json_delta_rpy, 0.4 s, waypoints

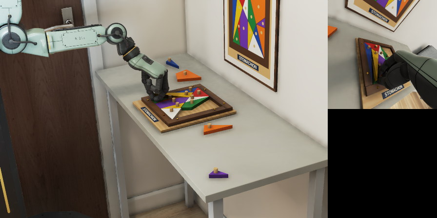R 453 -139 44, 0 0 -100, 70 -71 -1, 1, tips 19 45 149, 31 68 151, 8 62 148, -14 49 72. Base. Camera -303 -1739 834, 40 81 -43, 88 -47 -6

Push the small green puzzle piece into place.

{"arm": {"position": {"x": -1.8, "y": -0.9, "z": -0.2}, "rotation": {"roll": 0.0, "pitch": -0.1, "yaw": -4.7}, "grip": 0.00, "thumb": {"thumb_x": 1.2, "thumb_y": 8.5, "thumb_z": -2.7}, "index": {"index_x": -1.6, "index_y": -8.1, "index_z": -3.0}, "middle": {"middle_x": 0.0, "middle_y": 0.2, "middle_z": 0.5}, "ring": {"ring_x": 0.0, "ring_y": 1.0, "ring_z": -3.0}}, "base": {"forward": -0.1, "left": 0.0, "turn_left": 0.0}}
